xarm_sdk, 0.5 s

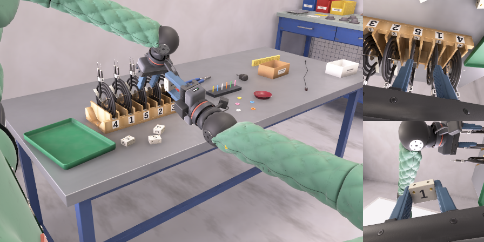R 573 425 269, -17 93 32, 19 35 -92, 39. L 622 692 172, -7 54 -84, -100 -10 2, 38. Camera 139 -377 590, 46 78 -43, 87 -50 2
right.set_servo_cartesian([573.0, 424.8, 269.4, -71.0, -13.8, 5.8])
right.set_gripper_position(304)
left.set_servo_cartesian([622.2, 691.9, 172.4, 178.4, 33.0, -85.3])
left.set_gripper_position(296)

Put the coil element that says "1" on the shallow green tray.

right.set_servo_cartesian([573.1, 424.6, 269.5, -71.0, -13.8, 5.8])
right.set_gripper_position(227)
left.set_servo_cartesian([599.2, 716.1, 159.9, 179.7, 53.3, -82.3])
